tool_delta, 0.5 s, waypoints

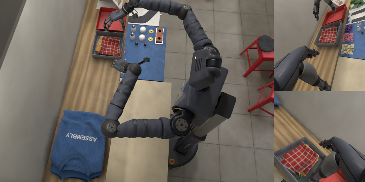R -126 1208 957, -17 97 -17, -95 -21 -22, 96, tips 15 -12 123, 21 104 125, 4 106 125, -13 107 122, -27 101 104. L -65 1209 650, -7 100 3, 61 7 -79, 96, tips 15 12 123, 21 -103 125, 4 -106 125, -13 -107 122, -28 -104 102. Base. Camera 1784, 1 92 39, 100 -1 0

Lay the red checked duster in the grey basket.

R509430485509493507500t500501500i500502500m500500500r500500500l500503498 L500500500t500500500i500498499m500500500r500500500l500500500 B500500500
